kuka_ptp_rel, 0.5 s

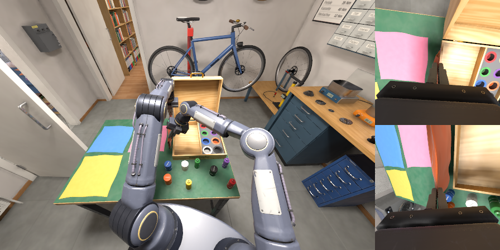R joints -26 75 45 52 -35 68 36, 451 278 1047, -18 43 -88, 35 -81 -47, 3. L joints -4 51 -34 51 6 71 5, 637 367 1049, 10 5 -99, 40 -92 -1, 3. Torso joints 585. Base. Head 20 45. Camera 51 30 1602, 66 24 -71, 34 -94 0

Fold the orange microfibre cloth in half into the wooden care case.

R: PTP_REL {A1 4.04, A2 -0.97, A3 -0.69, A4 4.35, A5 -0.02, A6 -2.80, A7 -0.87}
R: GRIP(5.3)
L: PTP_REL {A1 -1.52, A2 2.90, A3 0.79, A4 -0.78, A5 0.02, A6 -1.56, A7 1.61}
L: GRIP(5.3)
